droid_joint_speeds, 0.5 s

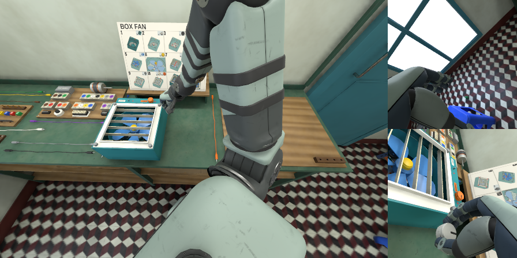R joints 156 4 -20 132 -18 10 -19, 452 -272 183, 1 0 -100, 100 6 1, 20, tips 12 23 104, 20 55 105, 5 57 105, -8 36 47. L joints 153 33 -103 127 -58 8 -34, 140 589 169, 0 0 -100, -63 -78 0, 81, tips 13 10 103, 18 -89 104, 3 -89 105, -11 -90 102. Torso joints 720. Base. Head -48 57. Camera 99 -51 640, 36 -40 -84, -74 -68 0

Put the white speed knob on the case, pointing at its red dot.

[-0.30, -0.20, 0.31, -0.57, 0.16, -0.22, 0.47, 0.93, 0.000, 0.000, 0.000, 0.000, 0.000, 0.000, 0.000, 0.000, 0.000, 0.000, 0.000, 0.000, 0.00, 0.00, 0.00, 0.00, 0.00, 0.00, 0.00, 0.00, 0.000, 0.000, 0.000, 0.000, 0.000, 0.000, 0.000, 0.000, 0.000, 0.000, 0.000, 0.000, 0.000, 0.000, 0.000, 0.000, 0.00, 0.00]
